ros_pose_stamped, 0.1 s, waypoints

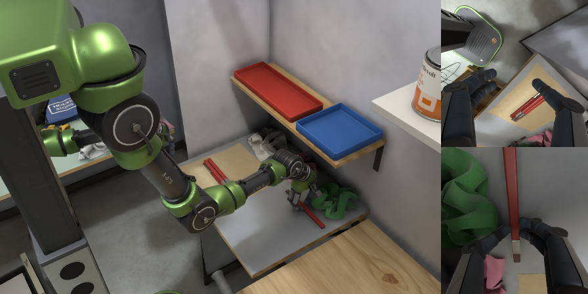R 614 -152 918, 2 0 -100, -100 -2 -2, 12, tips 0 -14 145, 12 15 146, -12 14 147. L 292 225 1002, 8 -1 -100, 83 56 6, 59, tips 0 39 145, 12 -38 147, -12 -38 147. Base. Camera -50 -884 1997, 35 68 -64, 86 -50 -7
right_pose: {position: {x: 0.6137, y: -0.1523, z: 0.9181}, orientation: {x: -0.715, y: 0.699, z: -0.010, w: 0.006}}
right_gripper: {position: 0.0120}
right_thumb: {thumb_x: 0.0000, thumb_y: -0.0143, thumb_z: 0.1453}
right_index: {index_x: 0.0115, index_y: 0.0153, index_z: 0.1464}
right_middle: {middle_x: -0.0115, middle_y: 0.0143, middle_z: 0.1469}
left_pose: {position: {x: 0.2920, y: 0.2247, z: 1.0022}, orientation: {x: 0.470, y: 0.882, z: 0.016, w: 0.038}}
left_gripper: {position: 0.0592}
left_thumb: {thumb_x: 0.0000, thumb_y: 0.0387, thumb_z: 0.1453}
left_index: {index_x: 0.0115, index_y: -0.0376, index_z: 0.1465}
left_middle: {middle_x: -0.0115, middle_y: -0.0376, middle_z: 0.1465}
base: {forward: 0.0000, left: 0.0000, turn_left: 0.000}

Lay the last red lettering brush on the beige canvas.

right_pose: {position: {x: 0.5926, y: -0.1328, z: 0.9439}, orientation: {x: -0.716, y: 0.698, z: -0.010, w: 0.011}}
right_gripper: {position: 0.0000}
right_thumb: {thumb_x: 0.0000, thumb_y: -0.0060, thumb_z: 0.1420}
right_index: {index_x: 0.0115, index_y: 0.0102, index_z: 0.1449}
right_middle: {middle_x: -0.0115, middle_y: 0.0057, middle_z: 0.1440}
left_pose: {position: {x: 0.2916, y: 0.2247, z: 1.0022}, orientation: {x: 0.470, y: 0.882, z: 0.016, w: 0.038}}
left_gripper: {position: 0.0596}
left_thumb: {thumb_x: 0.0000, thumb_y: 0.0392, thumb_z: 0.1452}
left_index: {index_x: 0.0115, index_y: -0.0380, index_z: 0.1465}
left_middle: {middle_x: -0.0115, middle_y: -0.0380, middle_z: 0.1465}
base: {forward: 0.0001, left: -0.0001, turn_left: 0.000}
